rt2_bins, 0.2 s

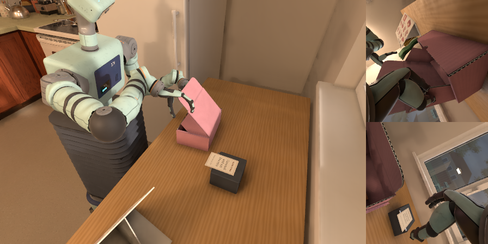R 473 -83 1019, 44 -24 -87, 89 22 39, 63, tips 12 1 105, 18 77 106, 3 77 105. L 486 188 912, 96 2 -28, -4 100 -7, 0, tips 12 -27 103, 17 -36 103, 3 -38 102. Base. Camera 676 -692 1497, -24 73 -63, 95 30 -2

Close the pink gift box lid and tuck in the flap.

0 133 136 142 159 141 111 55 128 128 128 128 128 128 128 128 128 128 128 128 128 128 128 255 128 128 128 128 128 128 128 128 128 128 128 128
